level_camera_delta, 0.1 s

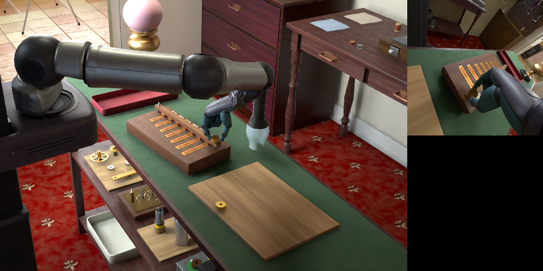R 52 858 1444, 0 100 -1, -93 0 35, 9, tips 11 32 124, 16 66 125, 6 45 63, -10 43 56, -22 42 51. Base. Camera 940, 1 51 86, 100 -2 0

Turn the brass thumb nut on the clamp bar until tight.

R500500500500498500491t510513497i500490497m500500500r500500500l500500500 B500500500
